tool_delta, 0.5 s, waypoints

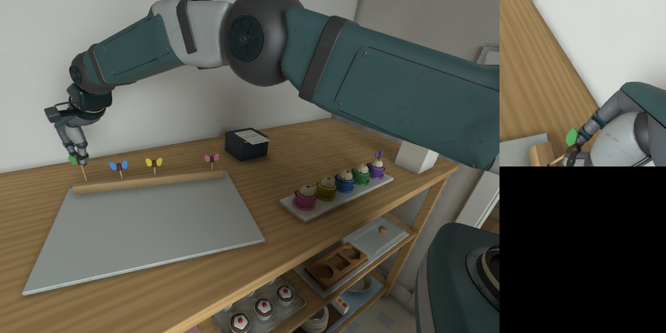R -386 292 537, 0 100 0, -86 0 51, 1, tips 15 35 124, 16 57 125, 7 44 68. Base. Camera 1213, 3 47 88, 100 -7 0

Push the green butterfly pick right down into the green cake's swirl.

R457450420500500500500t501510497i501491497m500500497 B500500500
